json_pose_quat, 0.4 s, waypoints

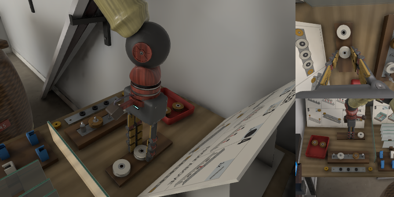R 655 102 34, -1 -1 -100, -94 34 0, 42. Camera 790 -201 418, -32 76 -56, 91 42 5
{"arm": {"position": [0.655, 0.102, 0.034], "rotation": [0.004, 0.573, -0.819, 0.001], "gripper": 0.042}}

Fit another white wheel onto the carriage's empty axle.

{"arm": {"position": [0.655, 0.102, 0.067], "rotation": [0.003, 0.573, -0.819, 0.001], "gripper": 0.032}}
